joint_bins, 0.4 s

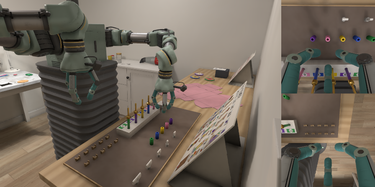R joints 112 62 -100 125 -113 112 -34, 388 -294 1058, 1 0 -100, -50 -87 0, 35, tips 0 -26 146, 22 13 146, -23 13 146. L joints 91 18 -103 88 -115 93 -18, 521 56 916, -1 0 -100, 51 -86 -1, 39, tips 0 27 146, 24 -13 147, -24 -13 146. Torso joints 388. Base. Camera 846 -640 1274, -51 78 -35, 84 54 0

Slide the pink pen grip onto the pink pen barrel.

128 128 128 128 128 128 128 63 128 128 128 128 128 128 128 128 128 115 123 125 109 125 117 121 70 128 128 128 128 128 128 128 128 128 128 128 128 128
